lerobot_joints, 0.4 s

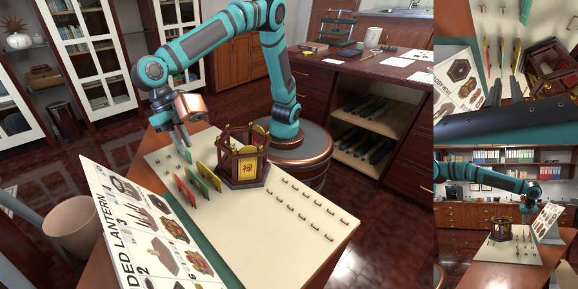R joints 4 23 81 25 80 -102, 872 38 165, -3 42 -91, -100 -6 0, 18. Base. Camera 1198 474 546, -59 -55 -58, -65 76 -5
{"j1.pos": 3.9, "j2.pos": 22.9, "j3.pos": 81.1, "j4.pos": 25.0, "j5.pos": 80.3, "j6.pos": -102.5, "grip.pos": 16, "forward.pos": 0.0, "left.pos": 0.0, "turn_left.pos": 0.0}

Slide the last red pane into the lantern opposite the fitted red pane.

{"j1.pos": 10.0, "j2.pos": 25.6, "j3.pos": 84.1, "j4.pos": 44.3, "j5.pos": 77.0, "j6.pos": -105.2, "grip.pos": 16, "forward.pos": 0.0, "left.pos": 0.0, "turn_left.pos": 0.0}
